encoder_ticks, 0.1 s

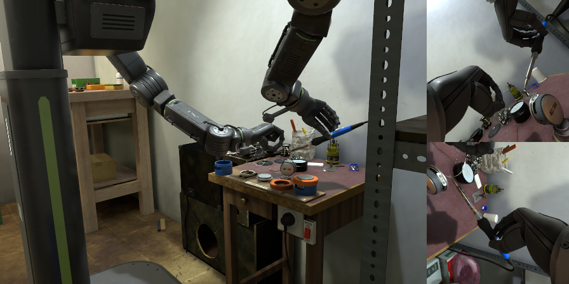R joints 76 52 -121 108 1 -64 60, 523 -296 697, 31 -60 -73, 89 45 1, 11, tips 12 27 105, 18 50 106, 4 50 106, -10 44 102, -24 45 92. L joints 34 -5 -93 57 -63 -64 118, 508 -145 649, 75 -19 -63, -62 12 -78, 0, tips 15 -33 90, 16 -42 92, 5 -37 56, -8 -35 50, -18 -34 45. Torso joints 621. Base. Camera -233 -819 858, 58 79 -19, 80 -60 -4
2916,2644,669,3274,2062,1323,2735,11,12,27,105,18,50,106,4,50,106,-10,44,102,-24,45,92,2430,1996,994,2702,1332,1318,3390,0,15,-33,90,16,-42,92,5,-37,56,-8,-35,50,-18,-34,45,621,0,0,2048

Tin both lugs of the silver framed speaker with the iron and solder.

2891,2636,670,3251,2039,1331,2754,0,12,45,98,17,40,102,4,42,103,-10,43,102,-24,45,92,2428,1987,991,2678,1326,1322,3405,0,15,-37,89,16,-39,90,5,-37,56,-8,-35,51,-18,-34,45,621,0,0,2048
